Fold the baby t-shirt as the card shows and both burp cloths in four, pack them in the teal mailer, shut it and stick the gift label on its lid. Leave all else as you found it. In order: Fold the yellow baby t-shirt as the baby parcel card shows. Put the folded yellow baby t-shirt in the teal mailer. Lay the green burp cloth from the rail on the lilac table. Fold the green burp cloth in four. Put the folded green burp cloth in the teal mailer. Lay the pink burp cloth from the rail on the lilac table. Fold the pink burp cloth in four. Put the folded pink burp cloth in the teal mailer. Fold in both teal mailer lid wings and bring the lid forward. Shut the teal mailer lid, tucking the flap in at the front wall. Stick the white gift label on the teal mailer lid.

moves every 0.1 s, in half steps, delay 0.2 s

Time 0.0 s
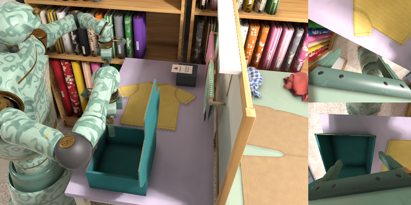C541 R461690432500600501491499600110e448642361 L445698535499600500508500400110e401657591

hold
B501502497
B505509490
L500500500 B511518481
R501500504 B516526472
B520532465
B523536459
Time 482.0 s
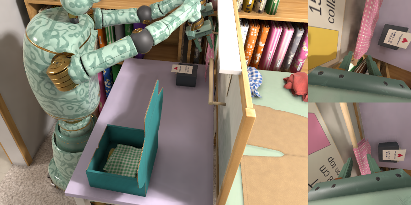C541 R564666531541591502410540516043e489629483 L574668578539591488410541516043e490652596

R510508499 L507510499
L503504500
R500500500
hold
L499498499
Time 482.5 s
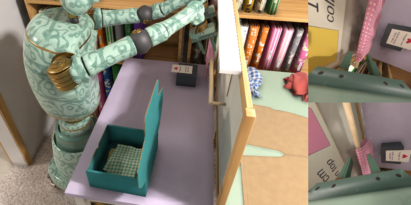C541 R567669531541591502410541516043e488631487 L576670578539591488410541516043e490651595

R500500500 L499500499
R501508501501498499500 L501506499
R506516503503498500500 L506514500
R510522501503498500500 L507520499
R511526503504498499500 L508524500
R511528503506498500500 L508526500
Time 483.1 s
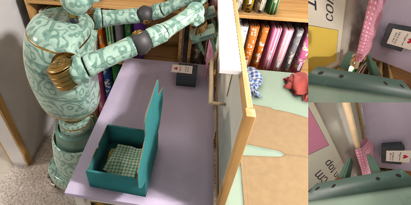C541 R568672532542591503410541516043e488634487 L577672578539591488410541516043e490652594

R513526501506498500500 L510524499
R510524501504498499500 L507522499
R507518501504498499500 L506516500
R504510501 L504510499
L501502499
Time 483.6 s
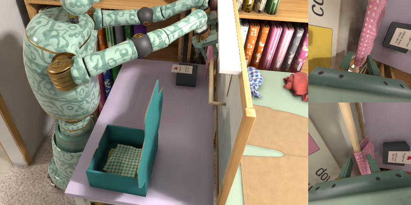C541 R572679532542590507410541516043e489638487 L580679578539591488410541516043e491654593

R499498501
hold
hold
R499498499500500500497 L497498500499500501497
R497498500499500499496
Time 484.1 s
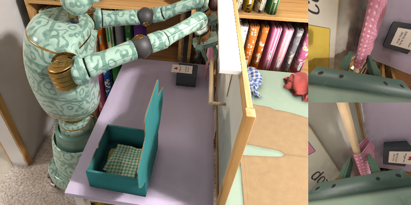C541 R572680532542590508410540516043e488638489 L580680578539591488410541516043e491653593

hold
R500498500500500500497 L500498500501500499497
R500498500 L500498500
R497500500500498500497 L499498501500500500497
R499498499
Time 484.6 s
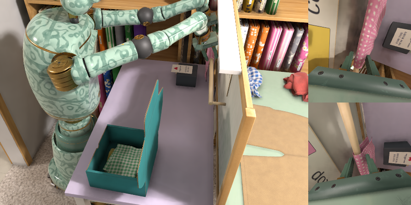C541 R572680532542590508410540516036e488638489 L580680578539591488410541516037e491653592

R499498499501500499497 L499498499500500500497
hold
R499498499500500500497 L499500499500500500497
hold
R499498501500500500497 L499498499500500500497
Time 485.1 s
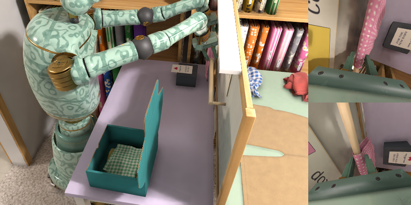C541 R572680532543590509410541515027e489638487 L580680578539591488410540516028e491653592

hold
R497498500500500500497 L499498501500500500497
L499498501
R499500499500500500497 L499498501500500500497
hold
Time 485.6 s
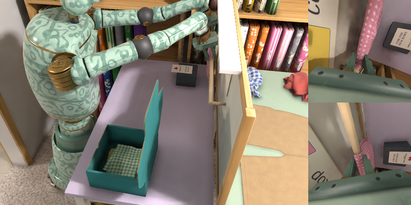C541 R572680532542590509410541515022e489638487 L580680578539591488410540516022e491653592

hold
L499498499
hold
hold
hold
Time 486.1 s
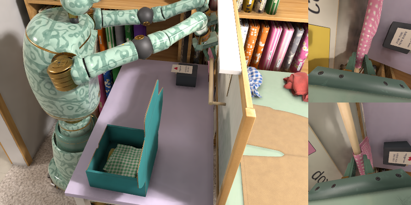C541 R572680532542590509410541515021e489638487 L580680578539591488410540516022e491653592

hold
hold
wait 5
R497496500 L497496500
R497494500 L496494501
R496492499 L496492501
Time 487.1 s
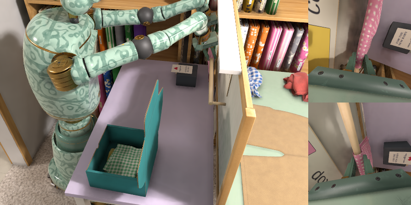C541 R572680532542590509410541515021e489638487 L580680578539591488410540516022e491653592

R496490499 L494490500
R496490499 L494490500
R496490499 L494492500
R496490499 L496492501500500500497
R496490499 L494492500500500500496
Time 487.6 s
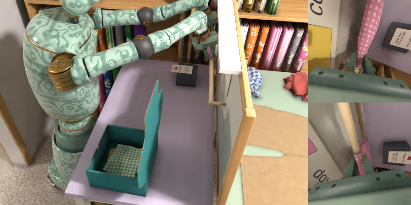C541 R571678532542590509410541515021e490637485 L580678578539591488410540516020e491653593

R496490499 L494490500500500500508
R496490499 L494490500
R496490499 L494490500
R496490499 L496492501500500500497
R496492499500500500497 L496492501
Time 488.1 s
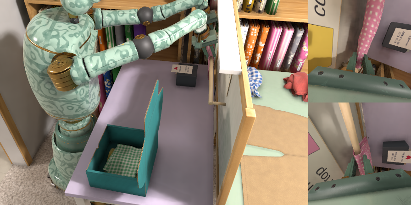C541 R570677532542590509410541515020e490636484 L579677578539591488410540516018e491653593

R496492499 L496492501
R496492499500500500497 L497492500
R497494500 L497492500
R497496500500500500497 L496494499500500500497
hold
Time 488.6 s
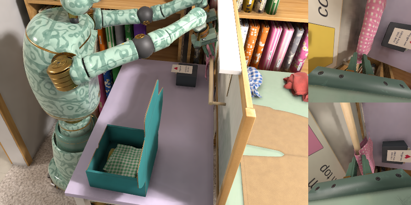C541 R570675532542590509410541515015e490634483 L578675579539591488410540516015e490652594

L497498500500500500497
hold
L499498499500500500497
hold
L499498499500500500497
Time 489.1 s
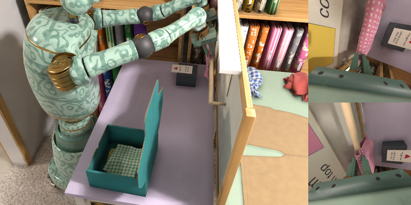C541 R570674532542590508410541515014e490634483 L578674579539591488410540516002e490652594

hold
hold
L499498501500500500519
hold
hold
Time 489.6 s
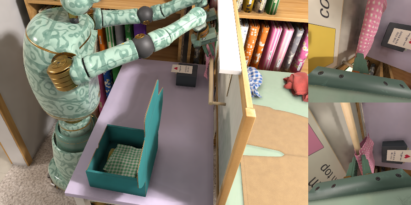C541 R570674532542590509410541515014e490634483 L578674579539591488410540516000e490652594

hold
L499498499500500500519
hold
hold
L497498500
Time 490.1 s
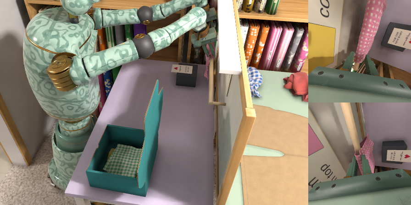C541 R570674532542590509410541515014e490634483 L578674579538592488410540516038e490652594

L499500499
L501508499
L504514499
L506516497
L506516497
L506516497
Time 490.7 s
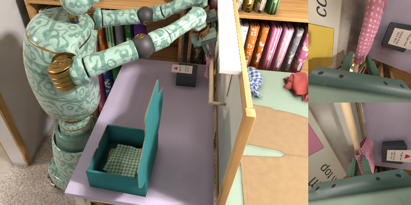C541 R570674532542590508410541515014e490634483 L579677578538592488410540516038e491653593

L507516499
L507516499
L504512499
hold
hold
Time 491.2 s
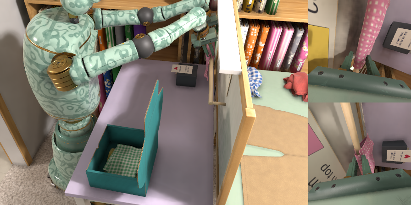C541 R570674532542590509410541515014e490634483 L581681578538592488410540516038e491653592

L499498499500500500497
hold
L500498500500500500497
hold
L497498500501500499497
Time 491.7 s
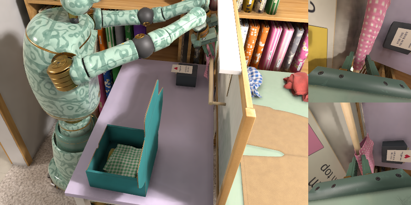C541 R570674532542590509410541515014e490634483 L581682578538592488410540516032e491653591

hold
L497498500500500500497
hold
L500498500499500499497
hold
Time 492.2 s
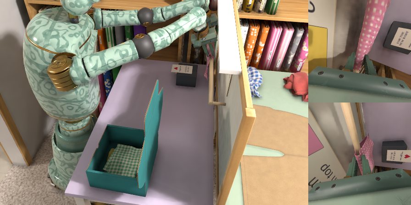C541 R570674532542590509410541515014e490634483 L581681578538592488410540516026e491653592

L499500501500500500497
hold
L499500499500500500497
hold
hold
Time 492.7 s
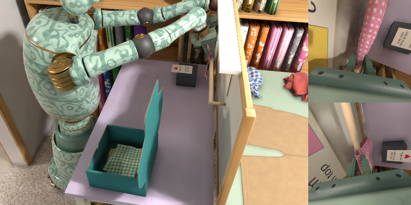C541 R570674532542590509410541515014e490634482 L581681578539591488410541516021e491653592

L497500500
hold
hold
hold
hold
